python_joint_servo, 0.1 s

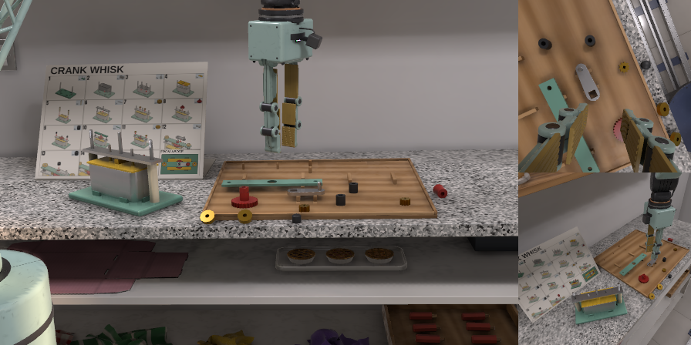R joints 88 26 108 1 47 73, 57 -686 147, 2 2 -100, -31 95 1, 48. Torso joints 49. Base. Camera -1131 209 492, 79 -55 -27, -58 -81 -3
arm.servo_j([1.540, 0.453, 1.891, 0.022, 0.816, 1.267])
arm.gripper.move(0.048)
torso.move(0.049)
base.move(0.000, 0.000, 0.000)

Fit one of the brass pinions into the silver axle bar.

arm.servo_j([1.588, 0.506, 1.833, -0.006, 0.800, 1.231])
